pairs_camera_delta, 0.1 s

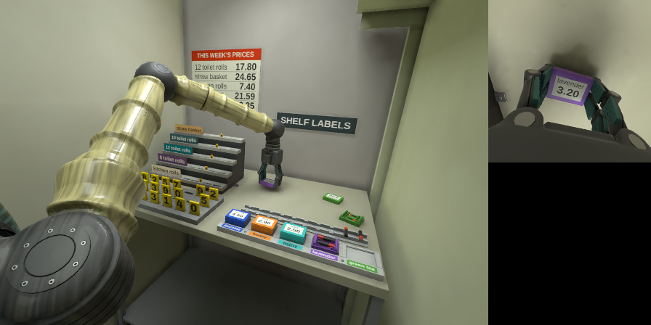R 116 83 994, -4 95 30, 82 20 -54, 65. Camera 1249, 4 -95 -30

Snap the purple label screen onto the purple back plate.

position x=+9 y=-20 z=-34 rotation rx=+0.0 ry=-0.7 rz=-0.2 grip=-10
